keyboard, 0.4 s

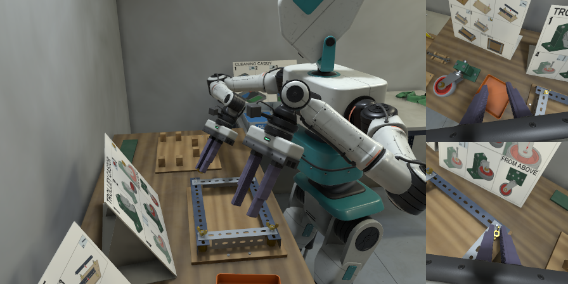R -50 620 1170, -47 81 -35, -60 0 80, 14. L 63 458 686, -41 87 -29, -57 0 82, 43. Base. Camera 728, -1 41 91, 100 2 0

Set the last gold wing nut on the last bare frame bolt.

R> a19 f10 s16 x14
